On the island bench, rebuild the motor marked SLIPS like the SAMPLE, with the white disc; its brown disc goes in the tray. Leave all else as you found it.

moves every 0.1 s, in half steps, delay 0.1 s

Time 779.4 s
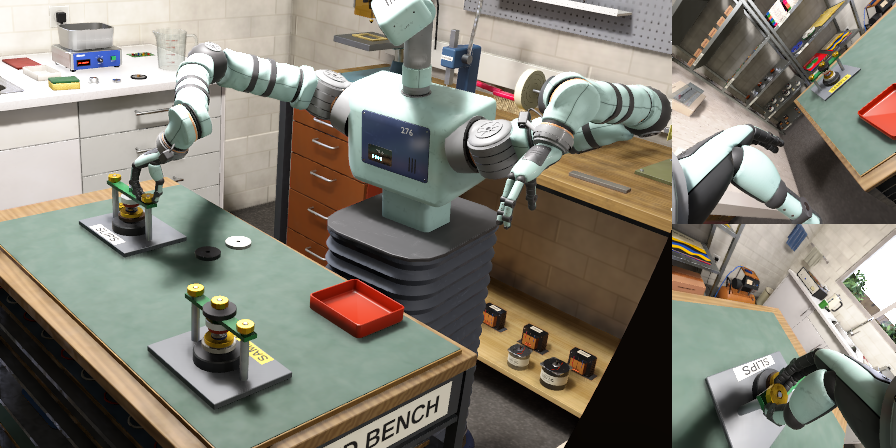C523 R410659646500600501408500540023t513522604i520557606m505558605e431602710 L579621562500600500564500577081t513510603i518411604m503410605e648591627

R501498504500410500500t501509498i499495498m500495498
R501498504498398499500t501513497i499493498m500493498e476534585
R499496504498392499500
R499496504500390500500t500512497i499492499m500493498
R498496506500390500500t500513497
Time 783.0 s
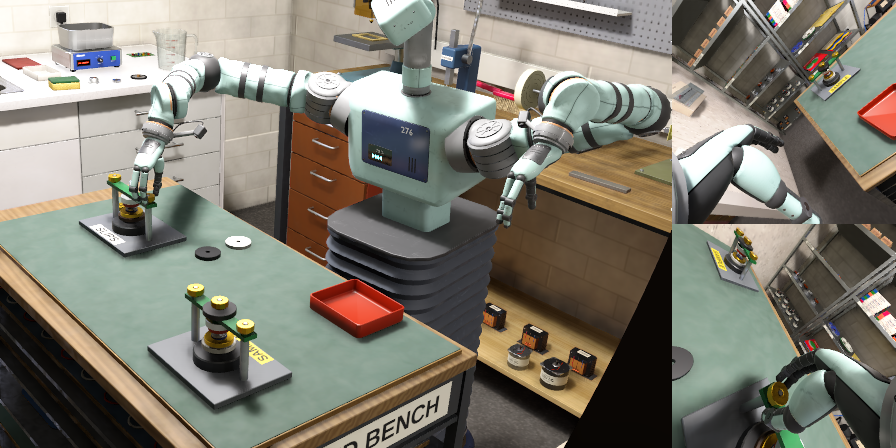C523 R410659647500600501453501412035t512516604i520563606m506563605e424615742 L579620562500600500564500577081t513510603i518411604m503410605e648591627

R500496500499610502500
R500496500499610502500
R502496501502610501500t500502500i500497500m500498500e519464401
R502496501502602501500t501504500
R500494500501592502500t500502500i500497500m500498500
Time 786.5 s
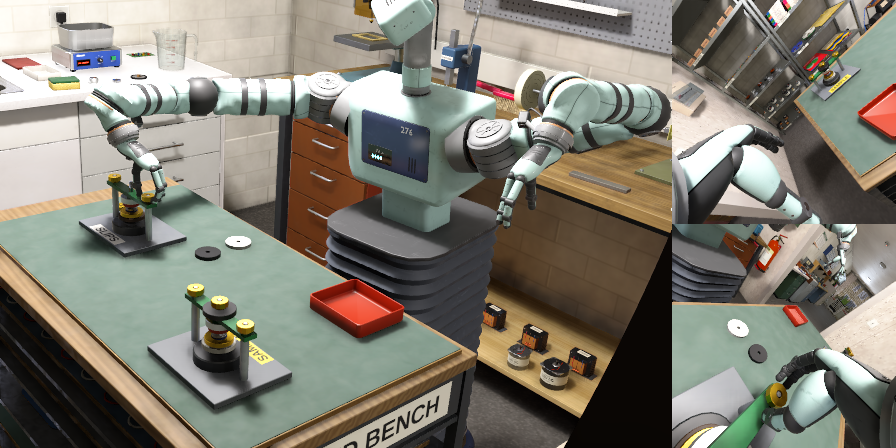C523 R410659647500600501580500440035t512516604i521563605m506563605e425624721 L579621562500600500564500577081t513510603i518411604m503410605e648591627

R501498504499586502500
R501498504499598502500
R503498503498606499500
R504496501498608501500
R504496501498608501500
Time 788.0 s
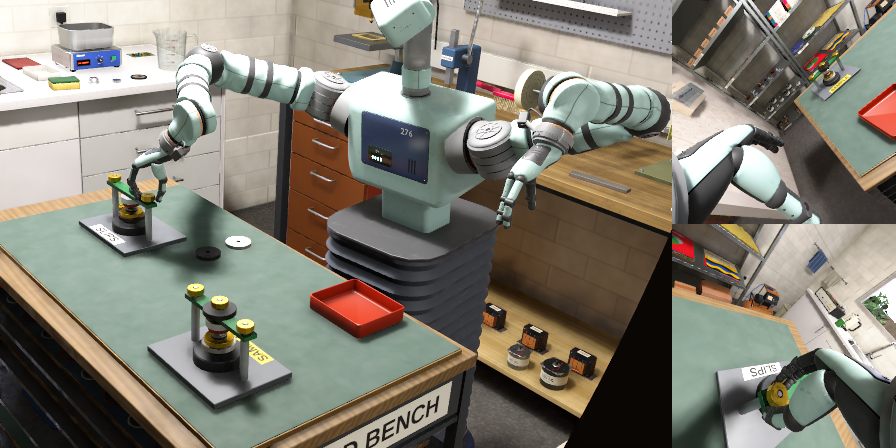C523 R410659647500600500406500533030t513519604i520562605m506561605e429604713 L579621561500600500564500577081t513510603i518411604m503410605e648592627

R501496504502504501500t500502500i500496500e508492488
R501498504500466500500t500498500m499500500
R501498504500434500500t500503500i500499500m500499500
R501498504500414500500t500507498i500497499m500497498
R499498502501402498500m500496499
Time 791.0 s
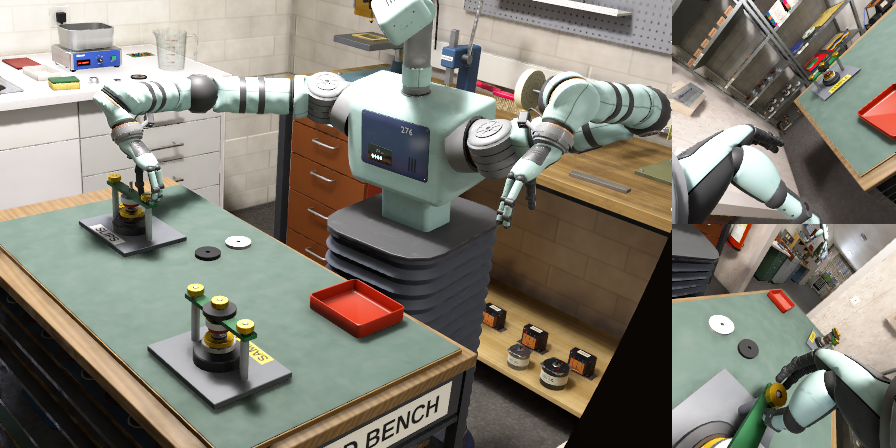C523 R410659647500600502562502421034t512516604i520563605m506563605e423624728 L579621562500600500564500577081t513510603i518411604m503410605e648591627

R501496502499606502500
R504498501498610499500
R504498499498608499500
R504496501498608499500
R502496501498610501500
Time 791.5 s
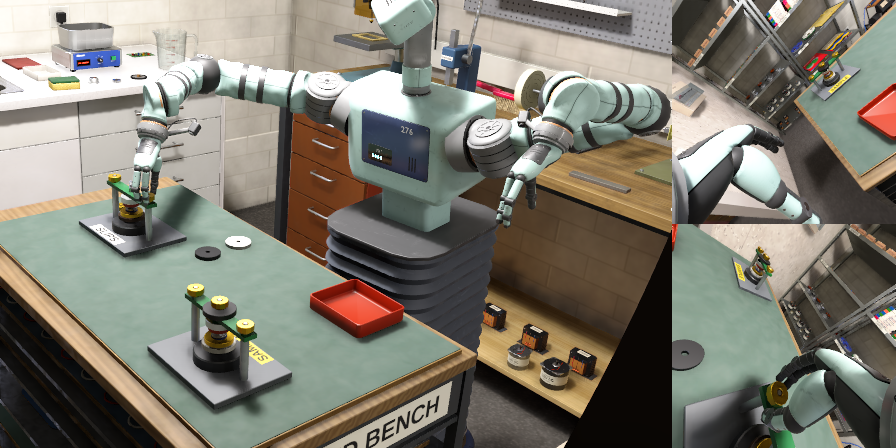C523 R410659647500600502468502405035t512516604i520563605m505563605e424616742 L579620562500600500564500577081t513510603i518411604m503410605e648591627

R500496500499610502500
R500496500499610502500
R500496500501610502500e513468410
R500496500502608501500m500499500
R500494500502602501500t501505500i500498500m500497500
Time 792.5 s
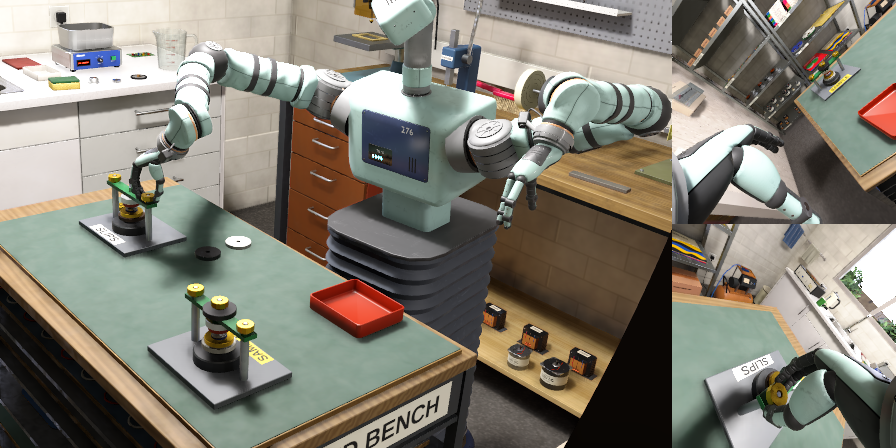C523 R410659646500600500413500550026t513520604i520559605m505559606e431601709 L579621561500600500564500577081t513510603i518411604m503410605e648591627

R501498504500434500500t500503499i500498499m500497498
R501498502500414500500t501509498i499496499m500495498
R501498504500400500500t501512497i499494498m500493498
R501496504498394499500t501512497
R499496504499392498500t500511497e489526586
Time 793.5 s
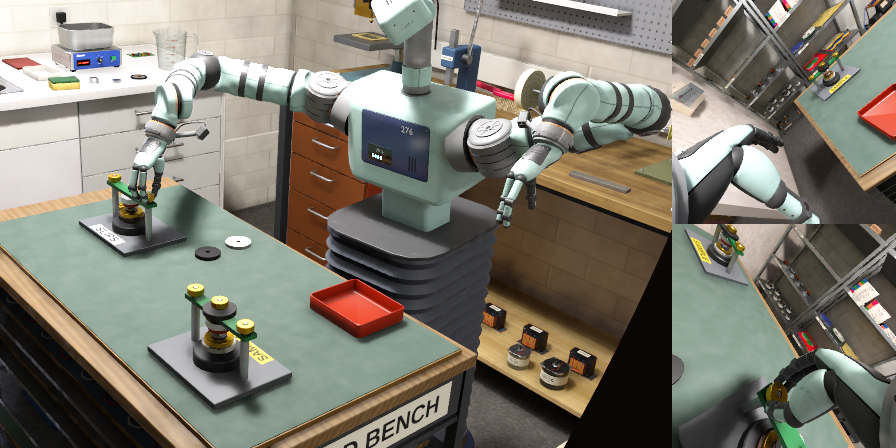C523 R410659647499600501462501408020t514524604i520557605m505556605e424615742 L579620562500600500564500577081t513510603i518411604m503410605e648591627

R498498501499390498500
R499496502501392498500t499511497
R499498502501400498500
R499498502501412498500t499507498i500496499m500495498
R499496502501430498500t500502500i500499500m500499500
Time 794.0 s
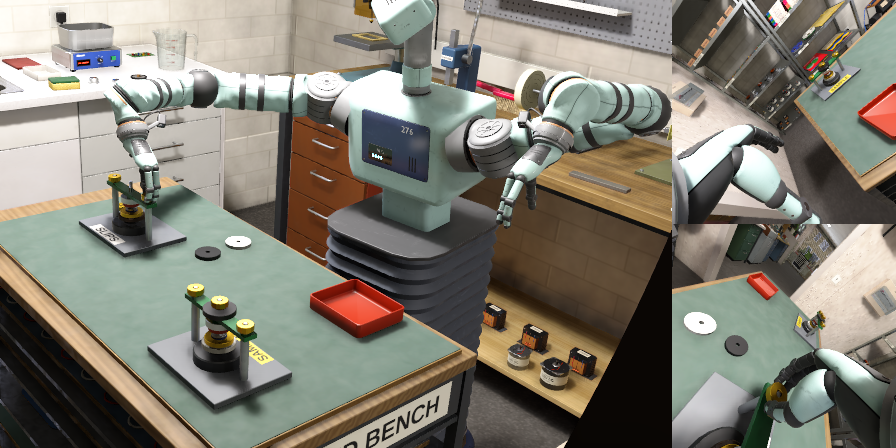C523 R410659647499600500558501418020t514524604i520557606m505556606e423623730 L579621562500600500564500577081t513510603i518411604m503410605e648591627

R501496502501452498500t500499500i500501500m500501500
R501498502500476500500t500499500i500501500m500501500
Rt500498500i500502500m500502500
Rt500498500i500503500m500503500
Rt499494500i500505500m500506500
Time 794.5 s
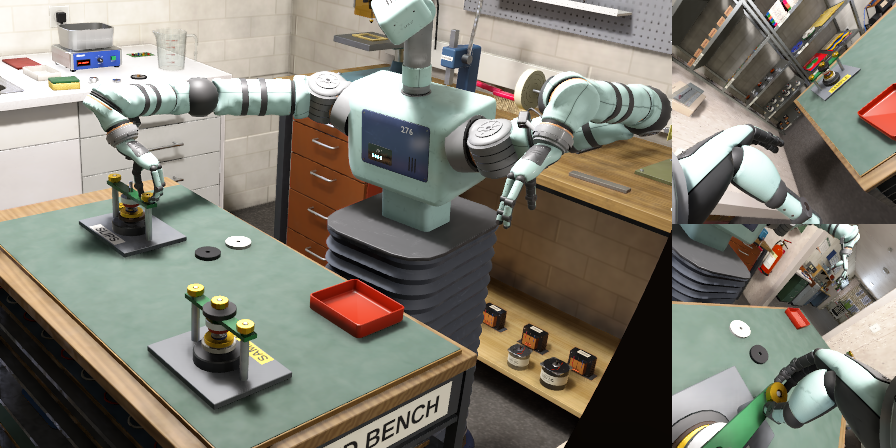C523 R409659647500600500584500446024t514522604i520559606m505558606e425624719 L579621562500600500564500577081t513510603i518411604m503410605e648591627

Rm500504500
hold
Rt499498500m501500500
R501496502500508500500
R501496502500524500500
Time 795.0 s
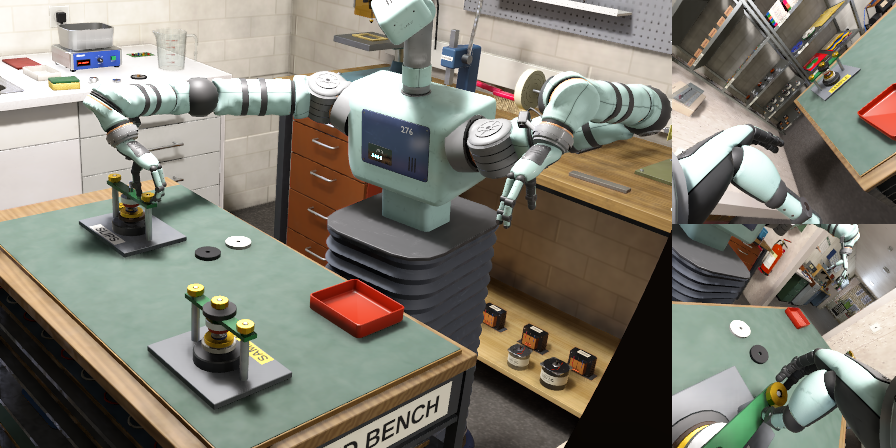C523 R409659647500600500584500446034t513516604i520564606m505563606e425624719 L579621562500600500564500577081t513510603i518411604m503410605e648591627

R501498504500544500500
R501498504500566500500
R501496504500582500500
R503496503500594500500
R503496503498600501500
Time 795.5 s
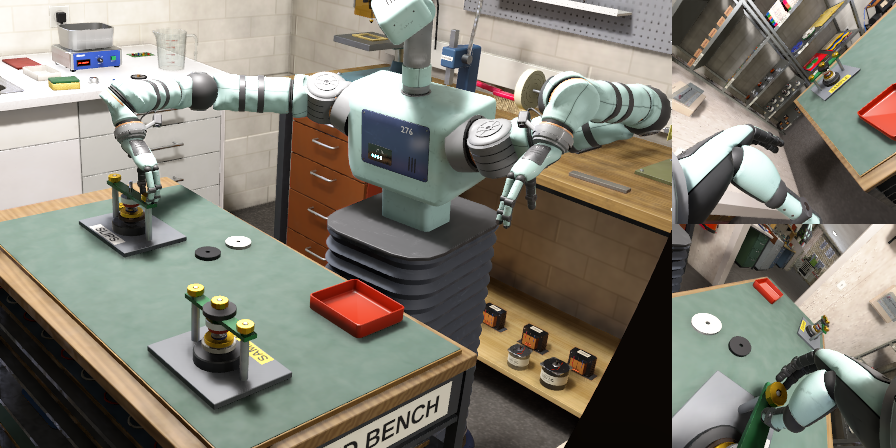C523 R409659647500600501548501412034t513516604i520564606m506563606e423623732 L579620562500600500564500577081t513510603i518411604m503410605e648591627

R503498503498602501500
R504498501498602499500
R502496499500602500500
R501496498500602500500
R500496500499604502500
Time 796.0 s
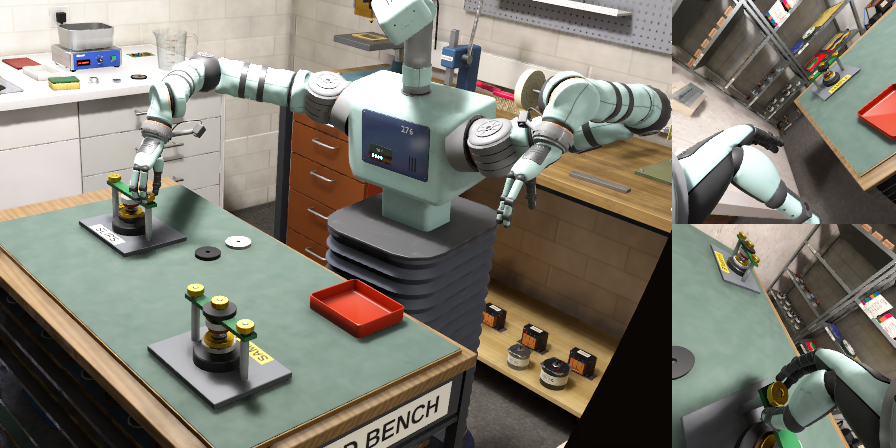C523 R410659647500600501455501411034t513516604i520564606m506563606e424615742 L579620562500600500564500577081t513510603i518411604m503410605e648591627

R502496501499604502500
R500496500499604502500
R500496500501604502500
R501496502502604501500
R501496502502598501500t500501500i500498499m500498499
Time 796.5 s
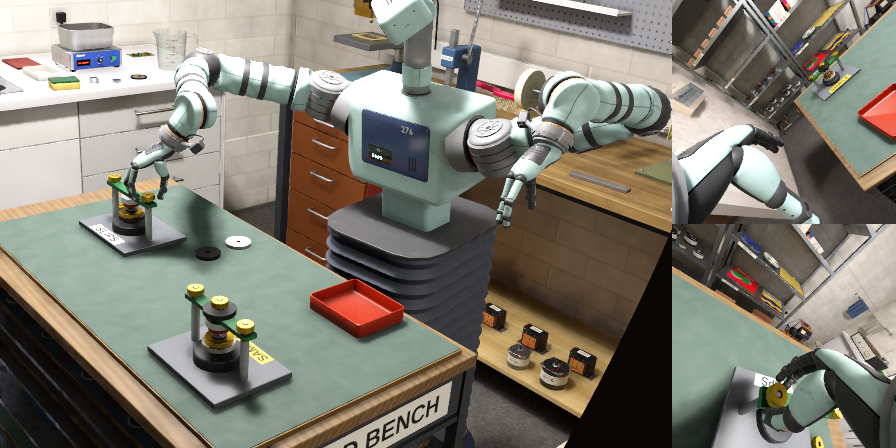C523 R410659647501600500401500488034t513516604i520564606m506563606e425609725 L579621562500600500564500577081t513510603i518411604m503410605e648591627

R500496500502584501500t500506499i500496499m500496499
R502498501502572501500t500504500i500496500e541454427 Le499500498
R503498503502560501500t500504500i500496500m500495500e552434432
R501494504502546501500t500503500i500496500m500496500e558432438
R499492504500514500500t500503500i500495500m500498500
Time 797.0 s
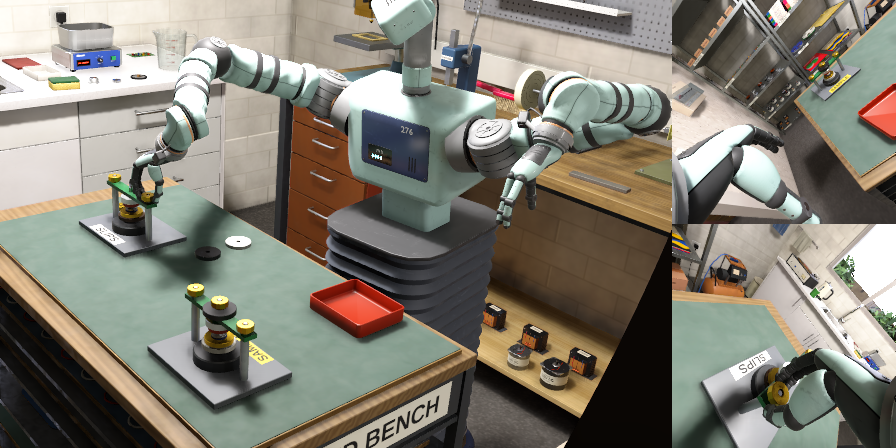C523 R410659646500600500420500560026t513520604i520559605m506559605e435596704 L579621562500600500564500577081t513510603i518411604m503410605e648591628

R499492502499476502500t500501500i500499500
R499498504500442500500t500505499i499497499m500497499e480498540
R498498506501420498500t501511497i499495498m499494497
R501498504500406500500t501513496i499494498m499494497
R501498504498396499500t500513496i499494499m500493498
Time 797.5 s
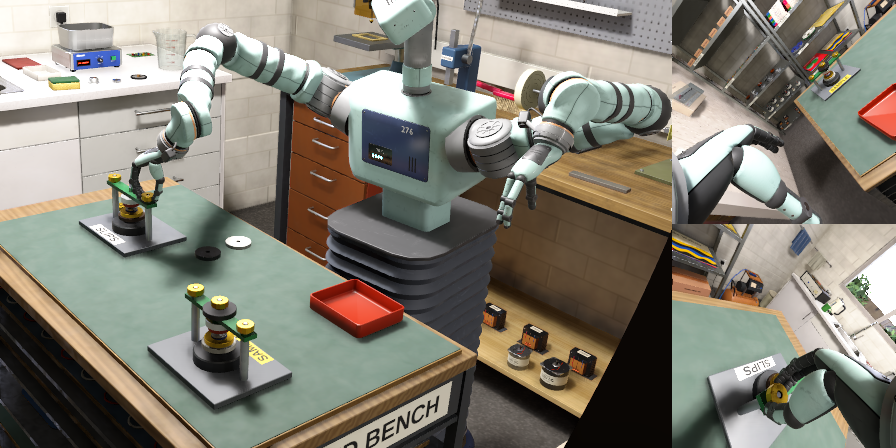C523 R410659646500600501406500534021t513523604i520557605m505557605e435591710 L579620562500600500564500577081t513510603i518411604m503410605e648591628

R500496506499392498500
R498496506500390500500
R499498504500390500500i500493498
R499498504499390498500
R499496504499392498500
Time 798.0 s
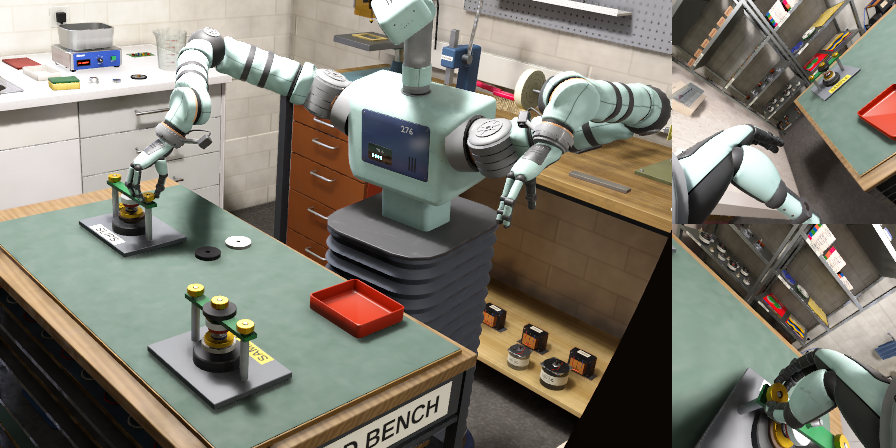C523 R410659647500600502429501430020t513524604i520556605m506557605e426601738 L579620562500600500564500577081t513510603i518411604m503410605e648591627

R499496504498396499500
R497498503498396499500
R497498503499392498500
R498496501499390498500
R498496501499390498500
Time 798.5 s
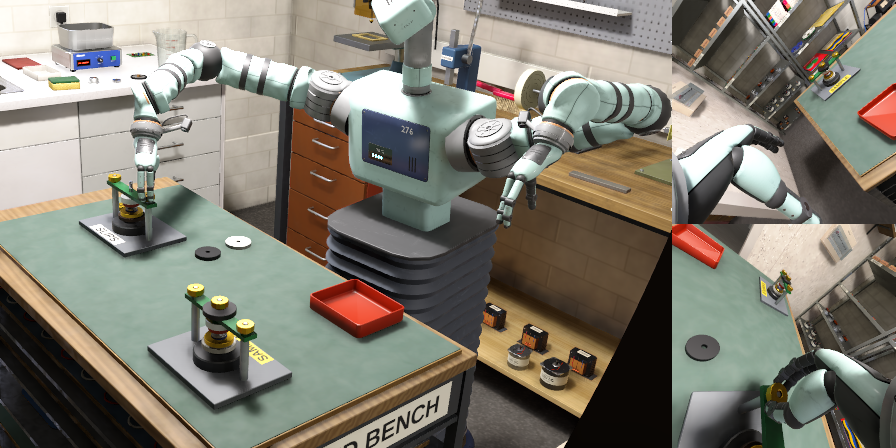C523 R410659647499600501512501401020t514524604i521556605m506557605e424609739 L579620562500600500564500577081t513510603i518411604m503410605e648591627

R500496500499396498500e501548408
R500496500501404498500t499511497i499495499e510550397
R499496502501422498500t499505499i499498500m500497499e517540403
R501498502500442500500t499500500i500500499m500501500
R501498502500464500500t500499500i500501500e516512448
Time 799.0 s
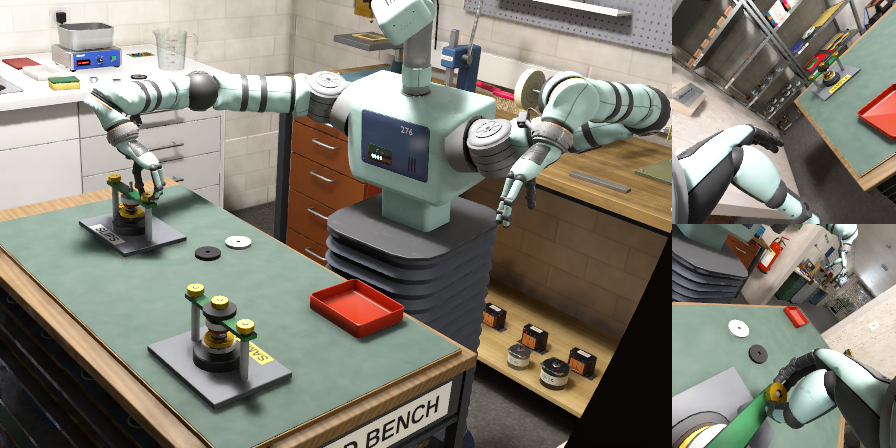C523 R409658647500600500586500449020t514524604i521557605m506557605e425622718 L579620562500600500564500577081t513510603i518411604m503410605e648591627

Rt500498500i500501500m500502500
Rt500498500i500502500m500502500
Rt499496500i500503500m500504500
Ri500504500
Rt499497500m500503500
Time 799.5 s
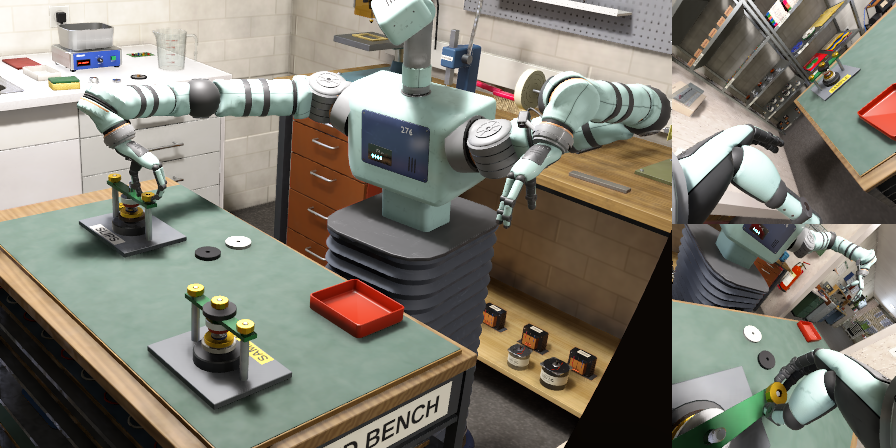C523 R409658647500600500593500463026t514521604i521559605m506560605e427623712 L579620562500600500564500577081t513510603i518411604m503410605e648591628

Rt499497500
R503498503500514500500i499501500e497512511
R503498503500534500500
R501498504500556500500
R500498506500574500500
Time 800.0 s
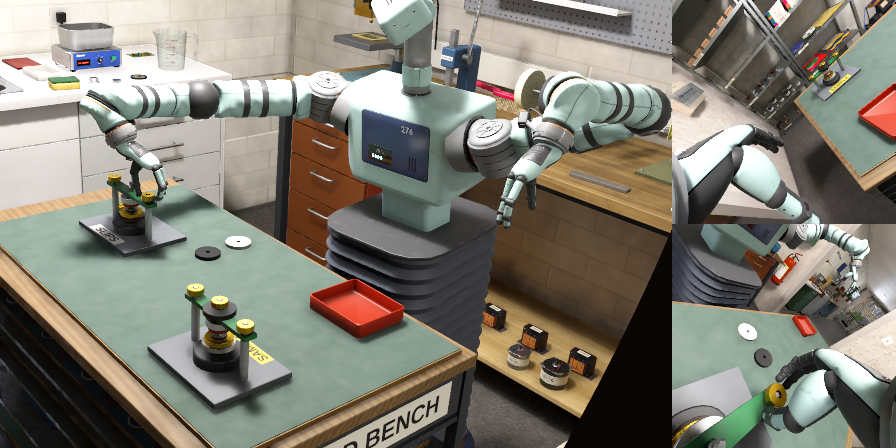C523 R410658647500600500588500452033t513517604i520562605m506563605e426625716 L579621561500600500564500577081t513510603i518411604m503410605e648591628

R501496504500588500500
R501496504500596500500t500499500
R501498502498598499500
R504498501498598501500
R504498501498598501500
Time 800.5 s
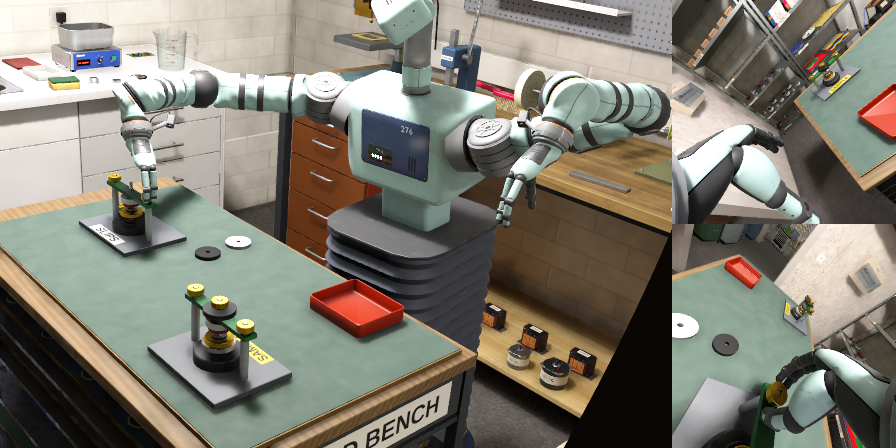C523 R410659647500600501523501403034t513516604i520563605m506563605e423623738 L579620562500600500564500577081t513510603i518411604m503410605e648591628

R503496503498598499500
R501496502500598500500
R500498500500598500500
R502496499500598500500
R502496501499600502500
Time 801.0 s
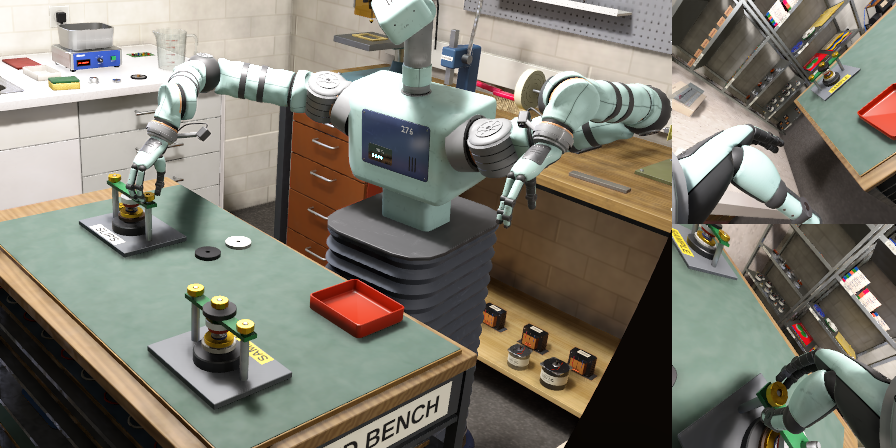C523 R410659647501600501436501423034t513516604i520563605m506563605e424615740 L579620562500600500564500577081t513510603i518411604m503410605e648591627

R500496500499600502500
R500496500502598501500t500502500i500499500m499497500
R499496502502592501500m499498499
R501496502501586502500t500507500i500497500m500496499
R501496502502568501500t499503500i500497500m500496500
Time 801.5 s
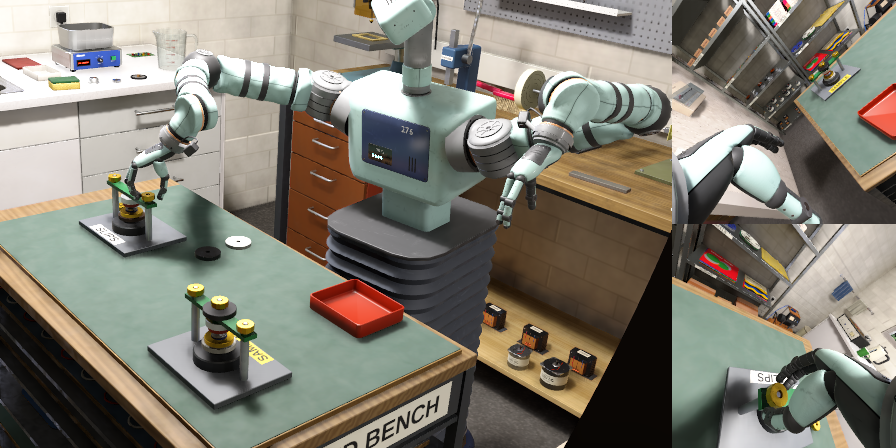C523 R410659647501600500400501505032t513517604i520562605m505561605e426609721 L579621562500600500564500577081t513510603i518411604m503410605e648591627

R501496502502548501500t499503500i500496500
R501496502502512501500t500503500i500496500m500496500
R499496504500474500500i500496500
R501498504500444500500t501500500i500501500m500499500
R501498504500424500500t500505499i500498499m500497499
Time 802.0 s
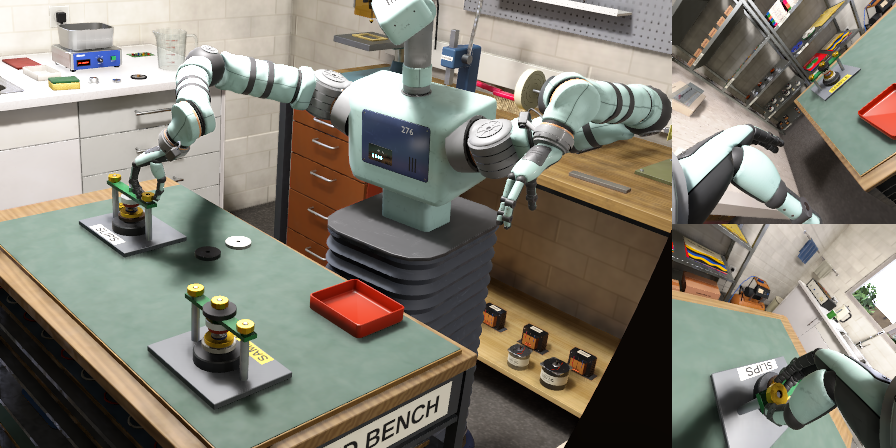C523 R410658646500600500405500531023t513522604i520557605m505557605e429605714 L579621561500600500564500577081t513510603i518411604m503410605e648591628

R501498504501412498500t500511497i499495499m500495498
R499498504499404498500t501513496i499493498m500493497
R499498502498400499500t501513497i499493499m500492498
R501498502498400499500
R501498502501400498500
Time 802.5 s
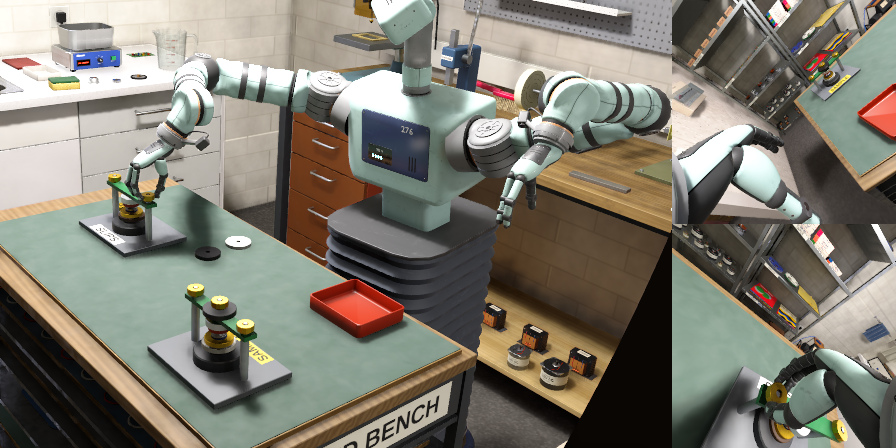C523 R410659647500600501414500449020t513523604i520557605m505556605e424614734 L579620562500600500564500577081t513510603i518411604m503410605e648591627

R501498502500400500500i499493498
R499498502498400499500
R499498502499400498500
R499498502500400500500
R499496502500400500500
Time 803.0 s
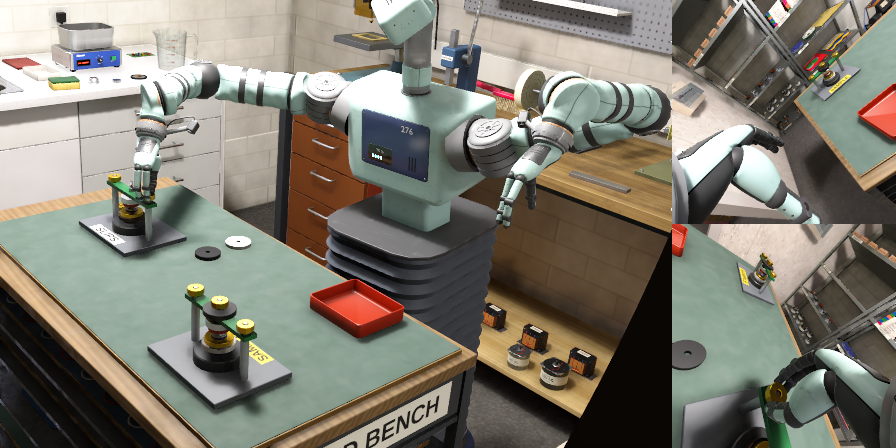C523 R410658647501600501491501400020t513523604i520557605m505556605e423621742 L579620562500600500564500577081t513510603i518411604m503410605e648591627

R501496502500404500500
R502494501498412499500
R502492501498430499500
R503492503499452502500
R503494503501474502500
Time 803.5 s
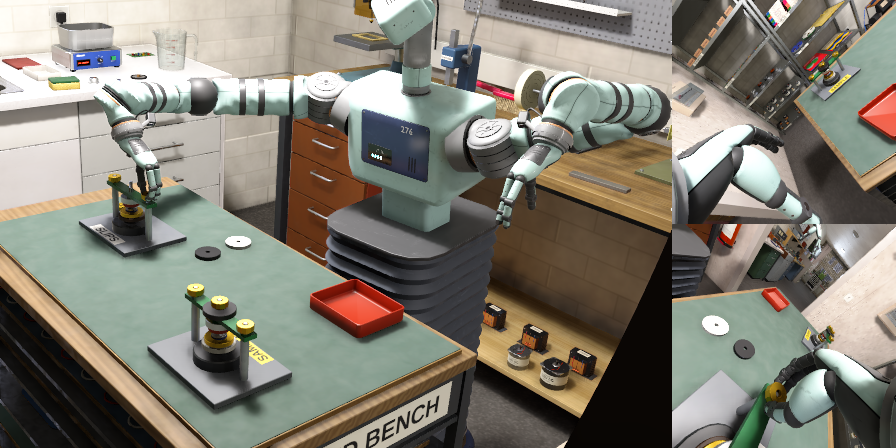C523 R409658647501600500568499427020t514523604i520557605m505556605e424626726 L579621562500600500564500577081t513510603i518411604m503410605e648591628

hold
hold
R501482502500500500500
R501466504500502500500
R506458508500516500500t500510497i500495499m500495498
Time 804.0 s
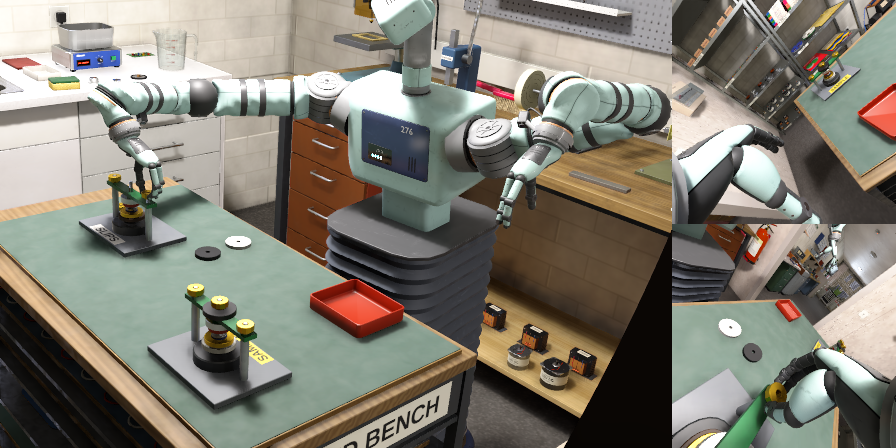C523 R410656647500600500576500436020t514523604i520557605m505556605e425625722 L579620562500600500564500577081t513510603i518411604m503410605e648591628

R512458514500530500500
R520468523500536500500t500512497i499494499m500494498
R526482533500538500500t500513496m500494497
R531492536498536499500
R533496537498536499500
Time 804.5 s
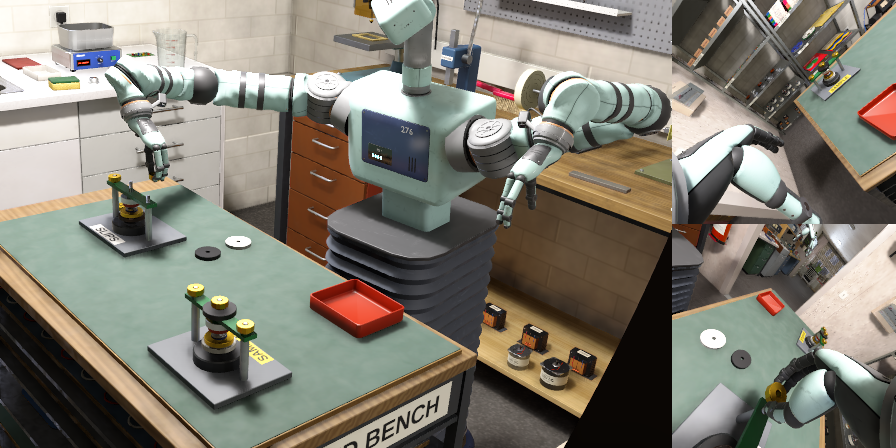C523 R413648651500600501557501418020t513523604i520557605m506556605e423621735 L579620562500600500564500577081t513510603i518411604m503410605e648591628

R531498536501536498500
R531500535501536498500
R531506535500536500500
R531510535500536500500
R528516533501536498500
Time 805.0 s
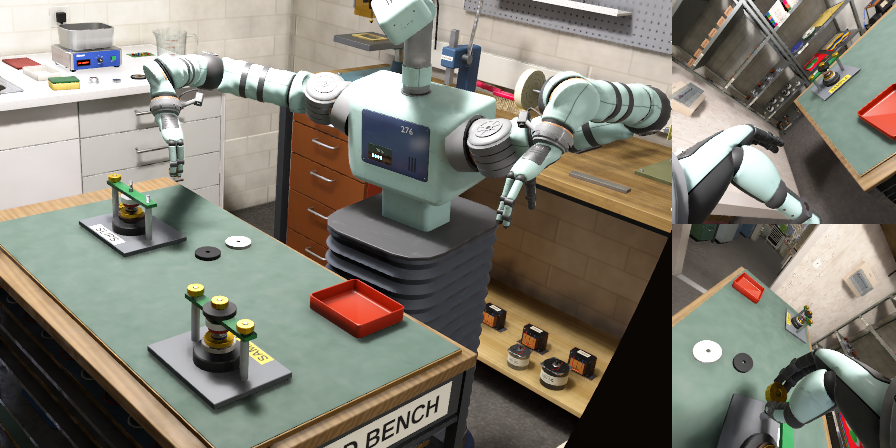C523 R422649661499600500525501403020t513524604i520557605m506556605e425616754 L579620562500600500564500577081t513510603i518411604m503410605e648591627

R526522531501536498500
R522528525500536500500
R517534520500536500500
R514538515500536500500
R511540512498536499500
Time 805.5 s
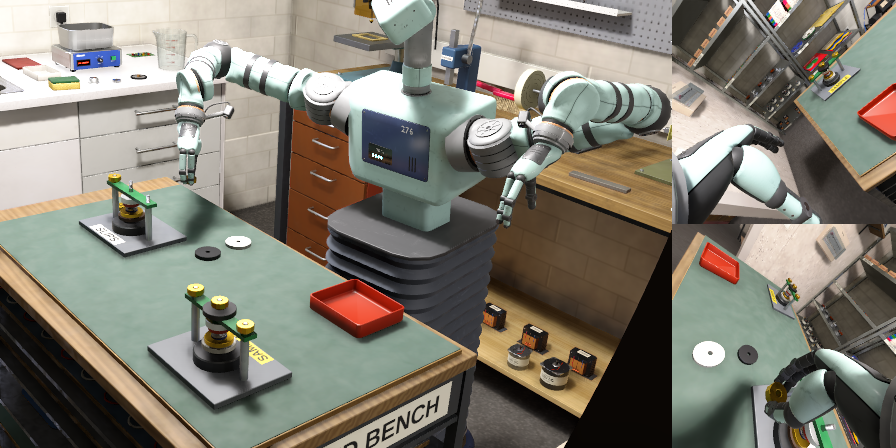C523 R428657668500600501490501400020t513524604i520557605m506556605e430612764 L579620562500600500564500577081t513510603i518411604m503410605e648591627

R506542508498538499500
R503542505500538500500
R501542502500536500500
R501544502500536500500
R501544502500538500500e489524476
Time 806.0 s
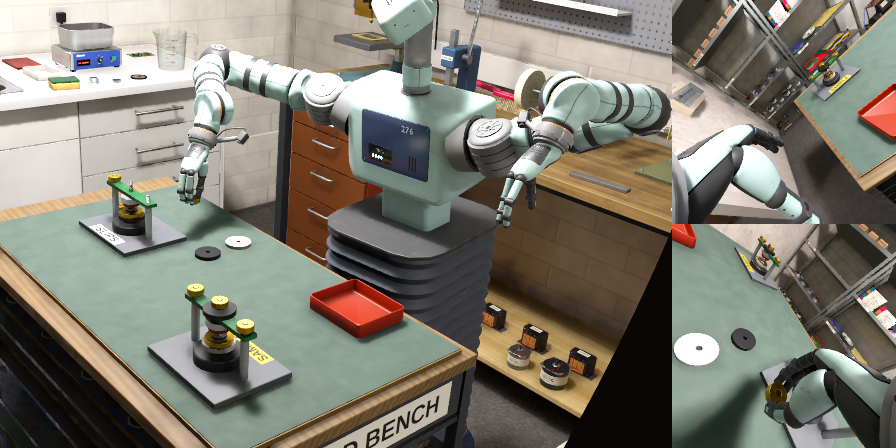C523 R430669669500600500456500410020t513524604i520557605m506556605e429615764 L579620562500600500564500577081t513510603i518411604m503410605e648591627

R501542502500538500500
R501540502500536500500
R501536502500534500500
R501528502500522500500
R502518501t500509498i500495499m499495499
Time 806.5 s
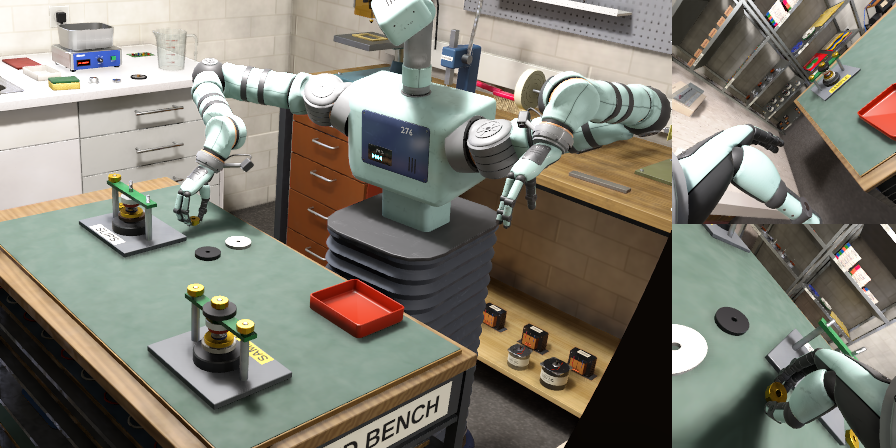C523 R430681670500600500428501430020t513524604i520557605m506556605e426623757 L579620562500600500564500577081t513510603i518411604m503410605e648591627

R501508502t500503500i500498500m500498500
Rt500499500i500501500m500501500
Rt500499500
Rt500499500i500502500m500502500
Rt500498500i500503500m500503500
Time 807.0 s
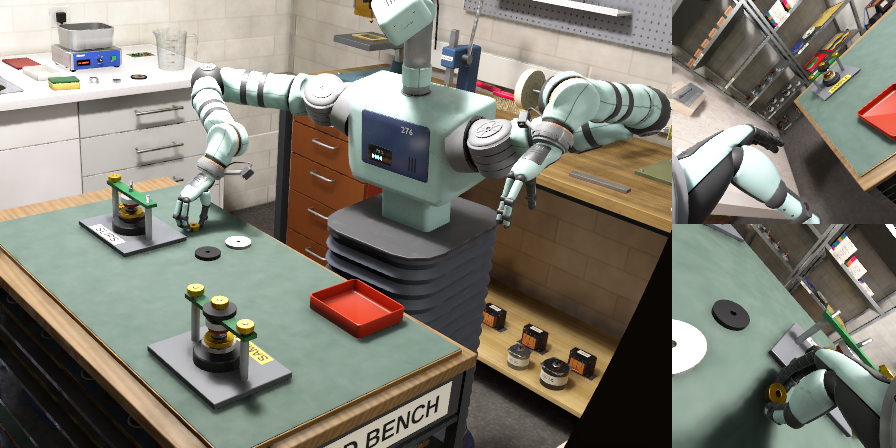C523 R430684670500600500426500433023t513522604i520558606m505557605e426625756 L579620562500600500564500577081t513510603i518411604m503410605e648591627

Rt500494500i500506500m500506500
Ri500504500
hold
hold
hold
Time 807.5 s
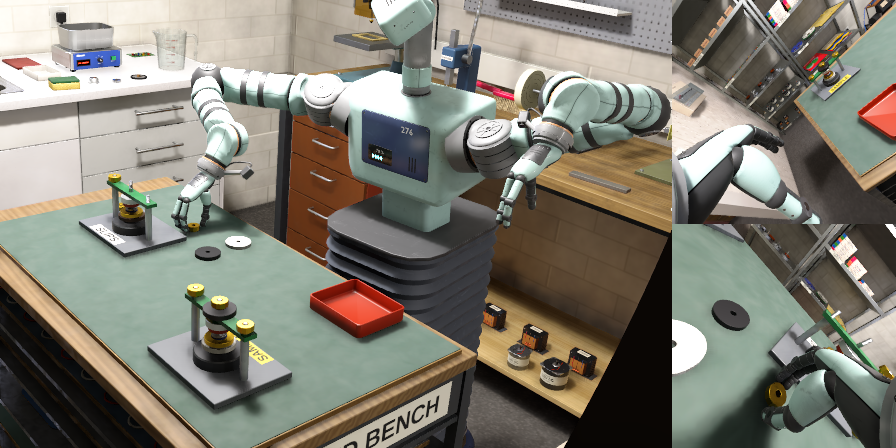C523 R430684670500600500426500433035t513516604i520563606m505563605e426625756 L579620562500600500564500577081t513510603i518411604m503410605e648591627

hold
R502486501
R502472501500502500500
R501458502500514500500
R501448502499528502500t500499500i500501500
R500444500499534502500
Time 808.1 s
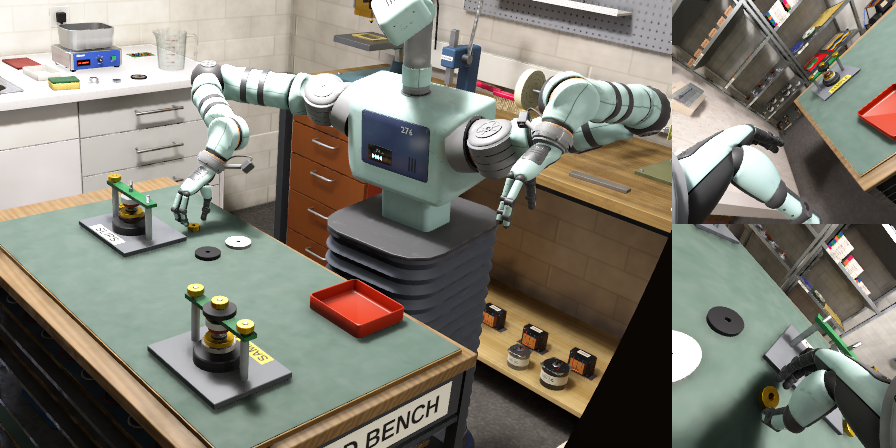C523 R430679670500600500423500436035t513516604i520563606m505564605e425622755 L579620562500600500564500577081t513510603i518411604m503410605e648591627

R500442500500534500500
R499442502500534500500
R499444502500534500500
R495444503502534501500
R489444503502534501500
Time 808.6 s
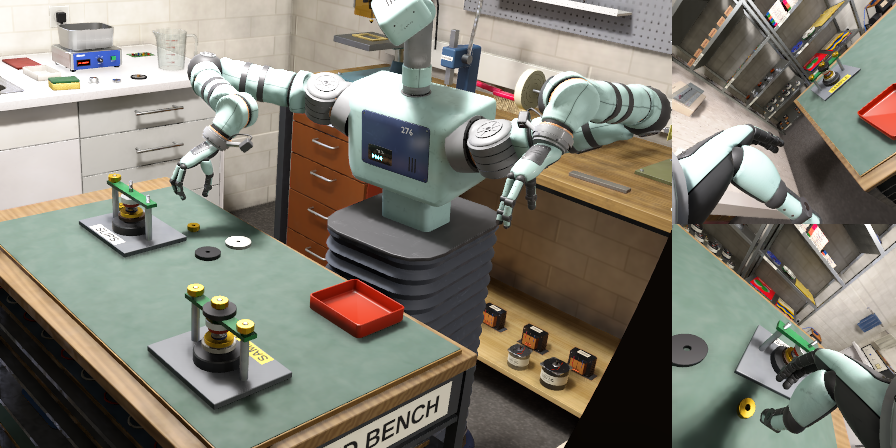C523 R430664670500600500407500464036t513515604i520564606m505564605e424616748 L579621562500600500564500577081t513510603i518411604m503410605e648591627

R480448502500534500500
R472454502500534500500
R463462504500534500500
R457468506500534500500
R452478506500532500500
